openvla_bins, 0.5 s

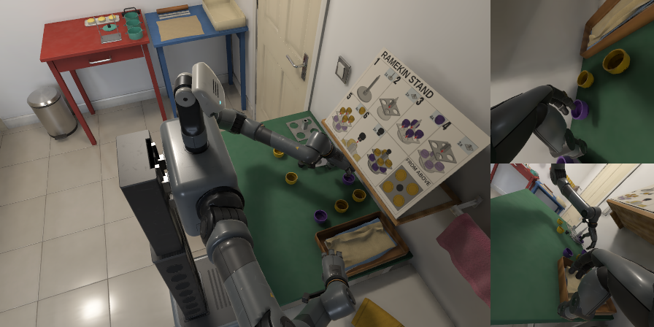R 274 358 1068, 16 44 89, 10 -90 43, 58, tips 17 10 124, 27 84 125, 6 84 124, -16 84 121. L 402 28 1379, 17 34 92, -92 -28 28, 61, tips 16 -8 124, 27 -86 125, 6 -86 125, -16 -86 121. Base. Camera 1148, -1 -64 -77

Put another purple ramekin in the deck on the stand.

128 128 128 128 128 128 154 128 128 128 128 128 128 128 128 128 128 128 128 138 135 126 134 165 171 165 128 129 128 128 127 128 128 128 128 128 128 128 128 128 128
